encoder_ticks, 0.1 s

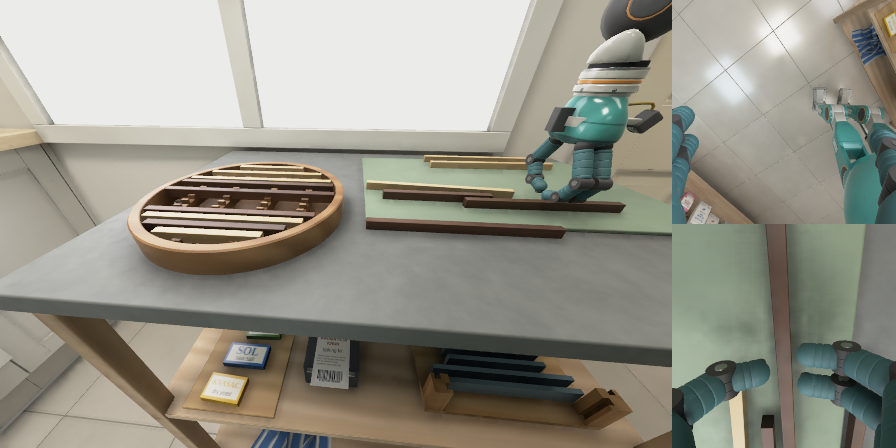R joints 74 134 -107 123 -82 50 48, 157 -555 33, 0 0 -100, -64 77 0, 18, tips 0 -18 130, 12 16 130, -12 16 130. L joints 61 101 -18 110 -64 115 -52, 321 403 312, 0 -1 -100, 0 -100 1, 126, tips 0 75 145, 12 -74 147, -12 -74 147. Torso joints 480. Base. Head -46 33. Camera 170 -64 196, 59 -61 -54, -72 -70 0
2886,3577,827,3453,1119,2614,2593,18,0,-18,130,12,16,130,-12,16,130,2741,3195,1847,3300,1319,3351,1453,126,0,75,145,12,-74,147,-12,-74,147,480,0,0,2048,1526,2418

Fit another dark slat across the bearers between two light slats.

2878,3559,811,3449,1106,2588,2604,18,0,-18,130,12,17,130,-12,17,130,2740,3195,1847,3300,1319,3351,1452,126,0,75,145,12,-74,147,-12,-74,147,480,0,0,2048,1527,2418
